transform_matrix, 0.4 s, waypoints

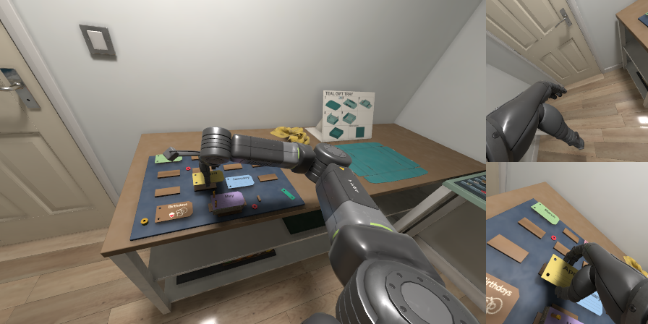R 535 -236 69, 2 0 -100, 94 -35 2, 53, tips 15 13 125, 24 80 125, 6 81 125, -10 41 58, -21 40 53. L 405 450 288, 0 0 -100, -100 0 0, 96, tips 15 12 123, 21 -106 124, 4 -106 125, -13 -107 122, -28 -104 102. Base. Head -38 30. Camera 153 -54 469, 59 -53 -61, -60 -79 11
right matrix: 0.345 0.938 0.016 0.535 0.939 -0.345 -0.002 -0.236 0.004 0.015 -1.000 0.069; gripper: 0.053; thumb: 0.015 0.013 0.125; index: 0.024 0.080 0.125; middle: 0.006 0.081 0.125; ring: -0.010 0.041 0.058; little: -0.021 0.040 0.053
left matrix: 0.000 -1.000 -0.003 0.405 -1.000 0.000 -0.002 0.450 0.002 0.003 -1.000 0.288; gripper: 0.096; thumb: 0.015 0.012 0.123; index: 0.021 -0.106 0.124; middle: 0.004 -0.106 0.125; ring: -0.013 -0.107 0.122; little: -0.028 -0.104 0.102
base: 0.000 0.000 0.000
head: -0.658 0.527

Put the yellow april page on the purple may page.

right matrix: 0.345 0.938 0.014 0.455 0.939 -0.345 -0.002 -0.261 0.003 0.014 -1.000 0.088; gripper: 0.038; thumb: 0.017 0.030 0.122; index: 0.023 0.071 0.124; middle: 0.006 0.072 0.123; ring: -0.010 0.042 0.056; little: -0.021 0.042 0.052
left matrix: 0.001 -1.000 -0.002 0.404 -1.000 -0.001 -0.003 0.450 0.003 0.002 -1.000 0.289
